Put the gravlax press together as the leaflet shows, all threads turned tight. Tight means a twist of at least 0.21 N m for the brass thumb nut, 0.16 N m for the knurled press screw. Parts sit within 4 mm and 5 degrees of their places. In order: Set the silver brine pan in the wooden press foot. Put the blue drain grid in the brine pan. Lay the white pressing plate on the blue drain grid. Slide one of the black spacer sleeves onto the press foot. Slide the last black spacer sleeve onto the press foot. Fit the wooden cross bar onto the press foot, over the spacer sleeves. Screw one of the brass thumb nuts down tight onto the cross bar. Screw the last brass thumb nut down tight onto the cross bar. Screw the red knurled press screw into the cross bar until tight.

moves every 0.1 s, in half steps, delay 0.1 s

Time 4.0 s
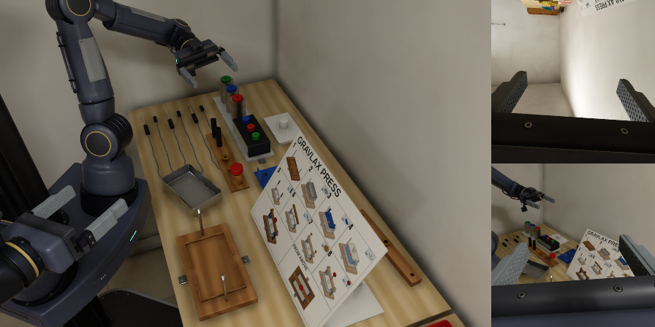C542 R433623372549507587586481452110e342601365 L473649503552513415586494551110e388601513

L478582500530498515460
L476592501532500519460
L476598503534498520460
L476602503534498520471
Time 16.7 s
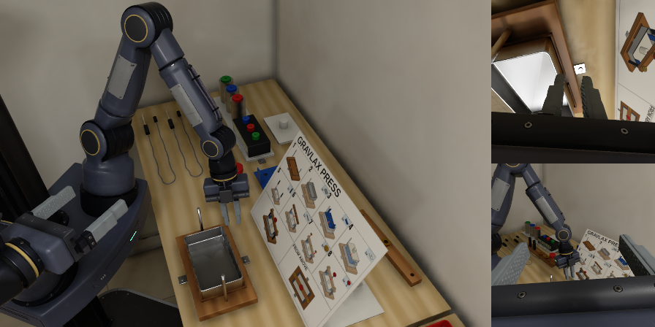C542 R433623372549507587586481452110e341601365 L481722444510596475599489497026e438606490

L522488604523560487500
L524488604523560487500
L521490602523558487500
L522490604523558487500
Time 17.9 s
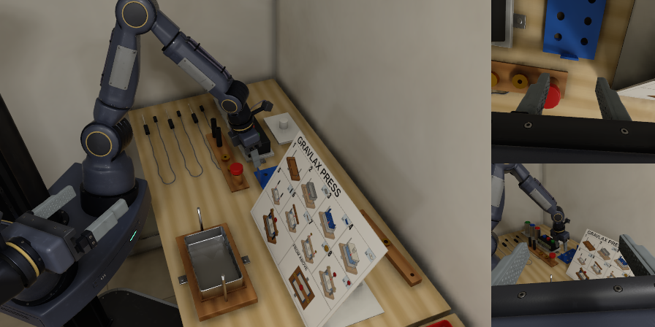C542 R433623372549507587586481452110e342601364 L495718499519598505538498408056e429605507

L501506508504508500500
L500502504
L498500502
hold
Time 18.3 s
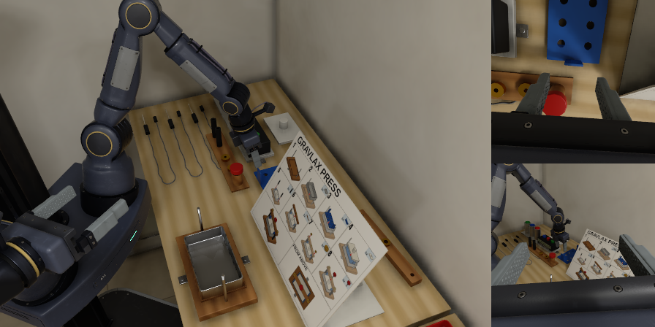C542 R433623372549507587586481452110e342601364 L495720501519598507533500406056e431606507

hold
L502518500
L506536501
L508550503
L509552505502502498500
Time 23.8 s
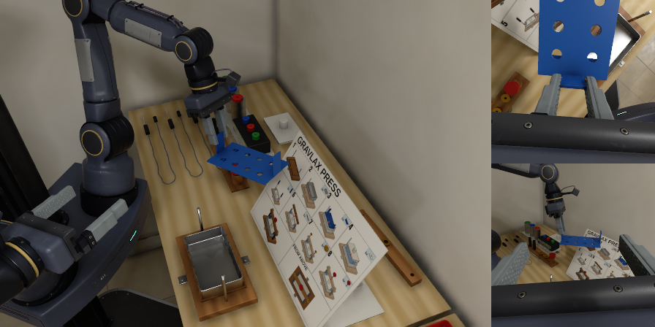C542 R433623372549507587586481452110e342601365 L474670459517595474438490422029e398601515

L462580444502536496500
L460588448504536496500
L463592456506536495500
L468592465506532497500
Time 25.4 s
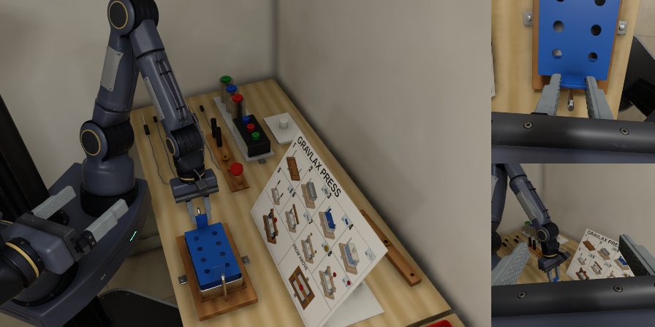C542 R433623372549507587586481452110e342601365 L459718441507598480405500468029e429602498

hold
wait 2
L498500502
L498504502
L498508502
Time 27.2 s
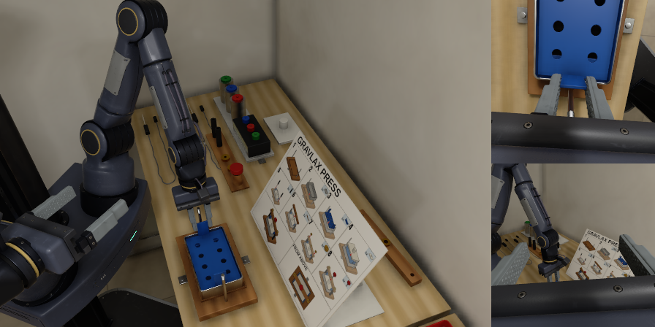C542 R433623372549507587586481452110e342601365 L459725441507598480405500468029e435604493

L498508500
L498508502
L498510502
L498510500
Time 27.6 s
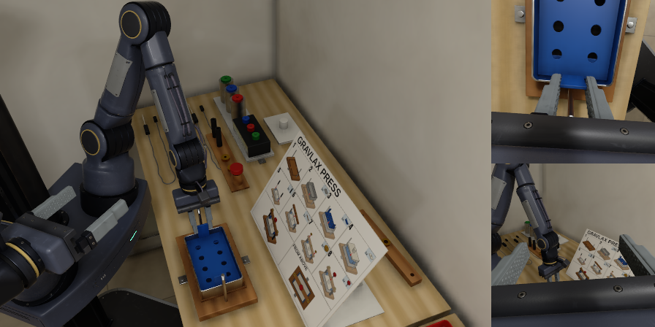C542 R433623372549507587586481452110e342601365 L459728441507598480405500468029e436605491

L498510500
L498506502
L498502502
L498498500
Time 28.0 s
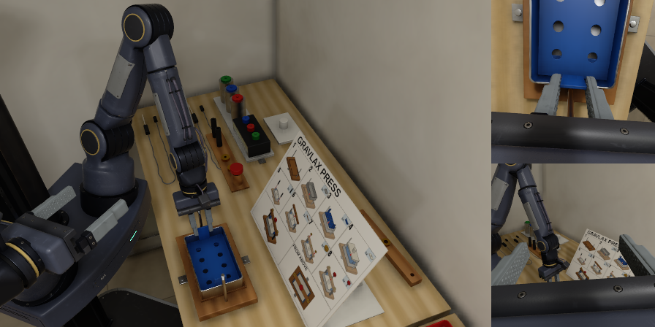C542 R433623372549507587586481452110e342601365 L459730441507598480405500468029e438606489

hold
hold
hold
hold
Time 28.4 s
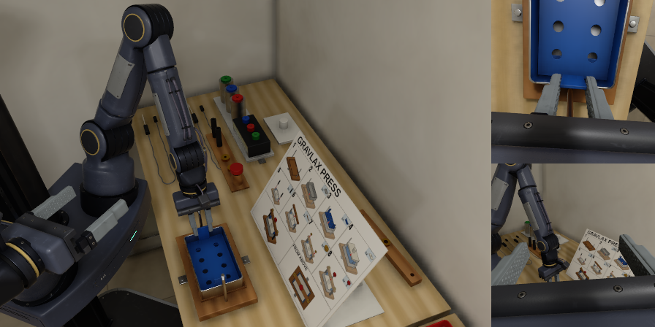C542 R433623372549507587586481452110e342601365 L459730441507598480405500468029e438606489

hold
L500498502500500500517
hold
hold
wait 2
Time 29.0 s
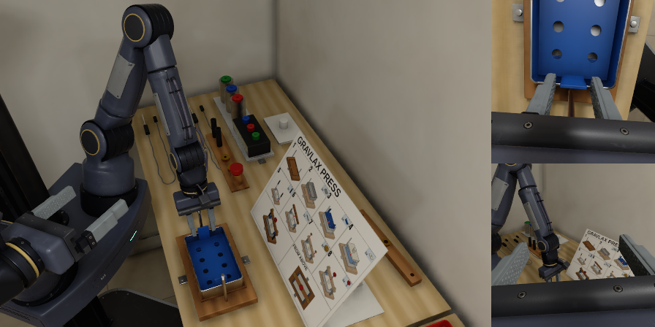C542 R433623372549507587586481452110e342601365 L460730441507598480405500468046e438606489

hold
L496492502
L495474507
L493450513498500500512
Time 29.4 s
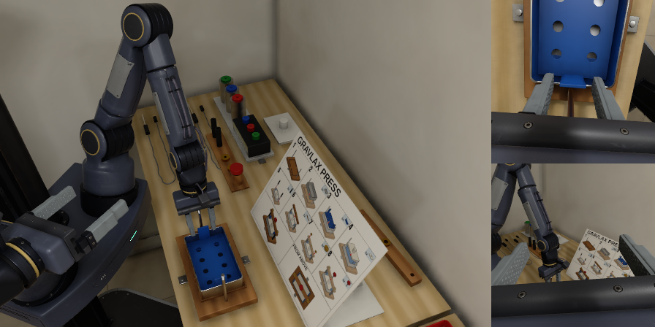C542 R433623372549507587586481452110e342601365 L459729441507598480405500468046e437605490

L492430523498498502500
L492418535498496502500
L493412549498492504500
L493416565500490504500
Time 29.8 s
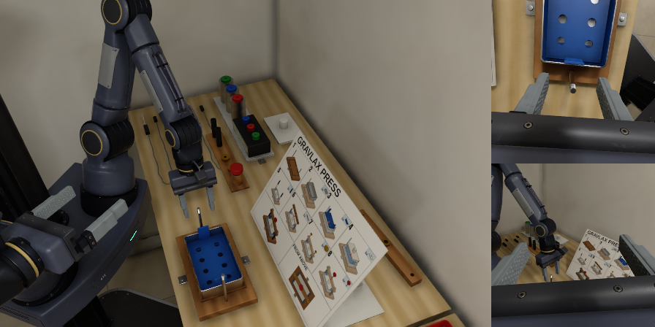C542 R433623372549507587586481453110e341601365 L458716446507598479406499466058e424602502

L497424579500486504500
L504434590501482506500
L513448597503478506500
L520462606504472504500
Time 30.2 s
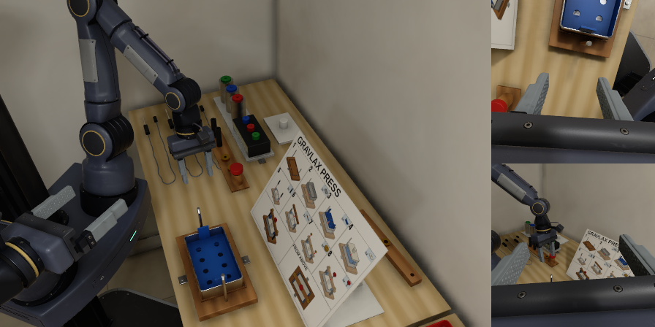C542 R433623372549507587586481453110e342601364 L458698464506598479411496455058e402600513

L528480608506470501500
L536492609508466501500
L542506606508464501500
L548516607508462499500
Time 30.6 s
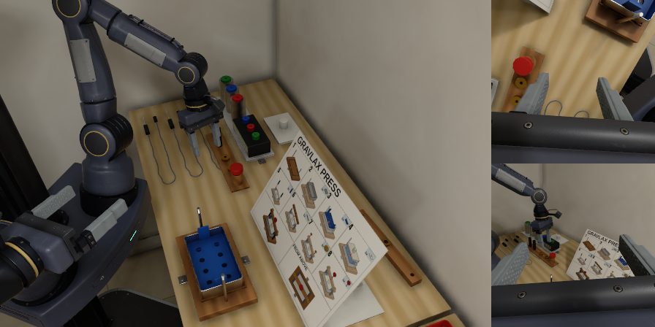C542 R433623372549507587586481452110e342601364 L463694483508598484421497439058e393601514

L552524605508464497500
L555528598508464495500
L557532594507464493500
L559536596507464493500
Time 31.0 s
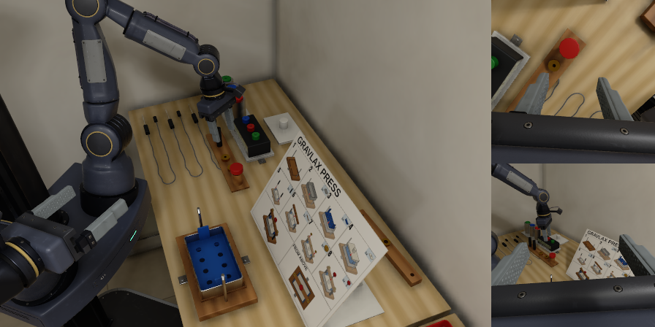C542 R433623372550507587586481452110e341601364 L476699508513599492443501418058e400600512

L559538594505466491500
L559538592503468490500
L559536592503468490500
L561536592501468490500
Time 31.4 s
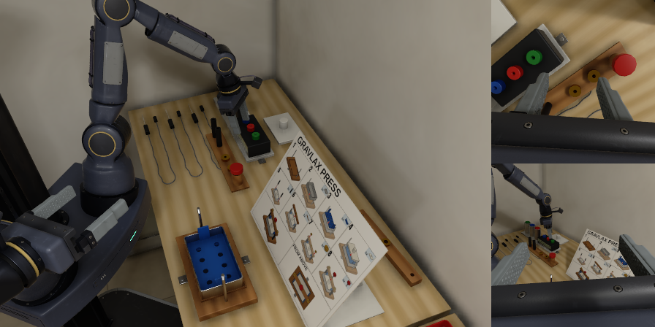C542 R433623372550507587586481452110e341601364 L487706525519598498462506408058e415601511

L558536590501472490500
L559536594499474488500
L558530590497474488500
L554528589497476488500
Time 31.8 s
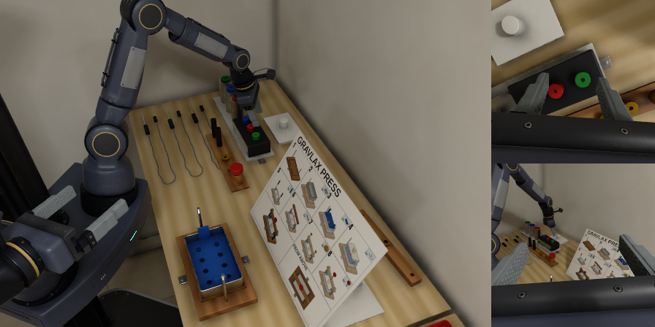C542 R433623372550507587586481452110e341601364 L499714544526597502483507402058e431608514

L549524581497480488500
L542520572495484489500
L537516564493486491500
L530514551495490492500
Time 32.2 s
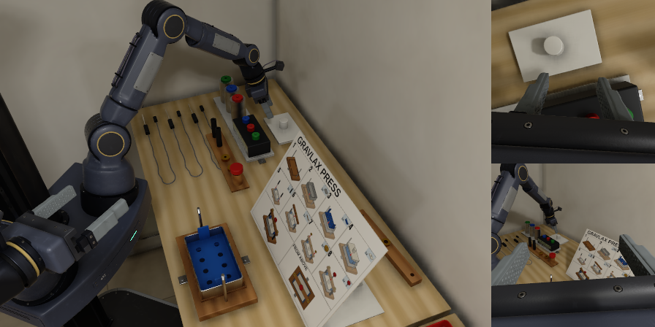C542 R433623372550507587586481452110e342601365 L511720564533594503500504400058e441618521

L520514534495492492500
L512512521495494494500
L507506509
L504502504500498498500
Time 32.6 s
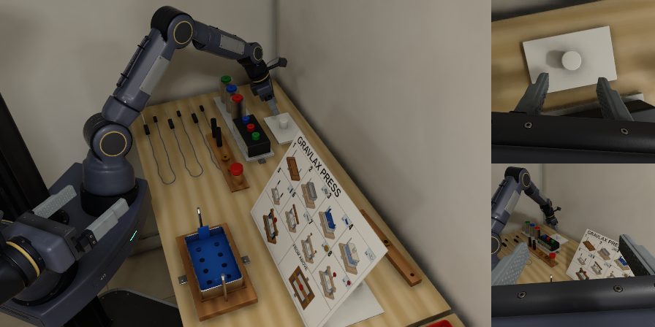C542 R433623372549507587586481452110e342601365 L516723571537593502505500400058e445624527

L500498500
hold
hold
hold
L506518501
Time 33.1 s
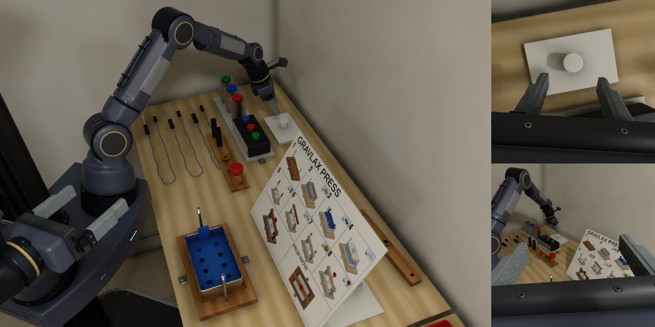C542 R433623372549507587586481452110e342601364 L516723571537593502506500400058e445625527

L514540502
L518556502
L520556502
L518550502
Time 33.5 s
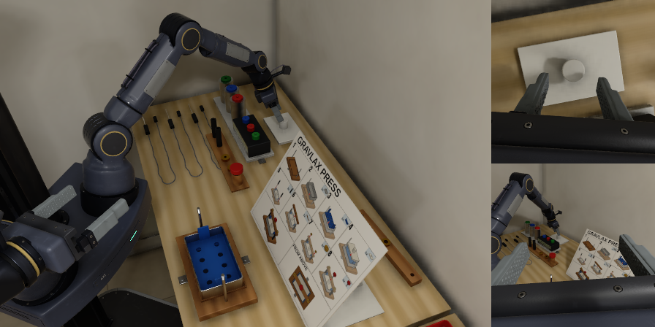C542 R433623372549507587586481452110e342601365 L520732571537593502506500400058e449630529

L514542500
L510532499
L508520499
L504510500
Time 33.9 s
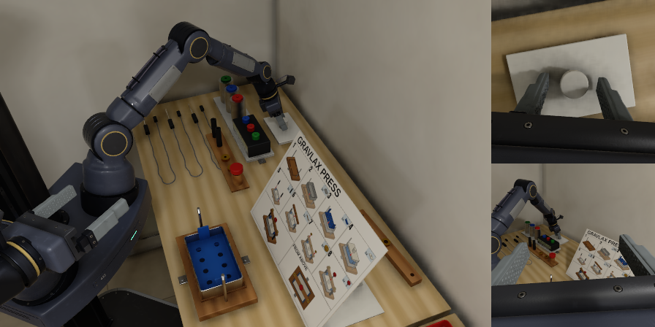C542 R434623372549507587586481452110e341601364 L523741572537593502506500400058e453638531

hold
hold
L498496498500500500460
L498496498500500500460
L498498498500500500460
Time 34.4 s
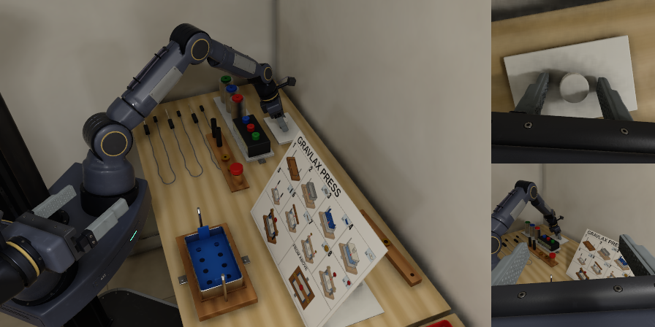C542 R433623372549507587586481452110e341601365 L523742572537593502506500400058e454639532

hold
hold
L496498500500500500460
L498496500500500500467
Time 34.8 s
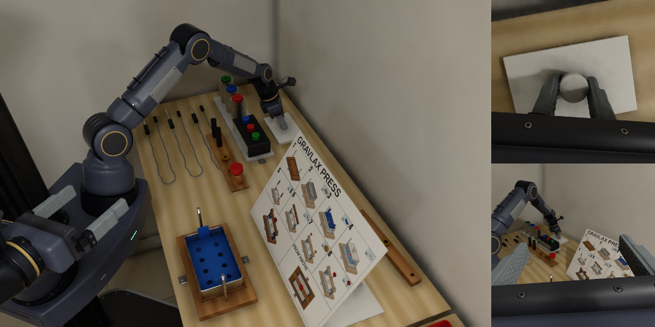C542 R433623372549507587586481452110e341601365 L523742572537593502506500400031e454639531

hold
hold
L498486498
L498474498
L498462500
